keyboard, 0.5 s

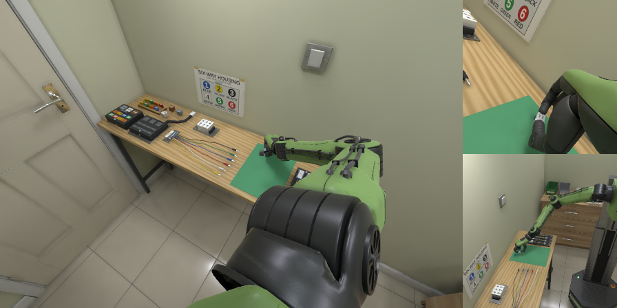R 167 690 642, -8 97 24, -2 -24 97, 4, tips 18 33 106, 18 59 108, 6 45 65, -10 42 58. Head -55 48. Camera 1527, 0 74 67, 100 0 0

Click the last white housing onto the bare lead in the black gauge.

> d1 f1 s30 k5 q20 l1 x4
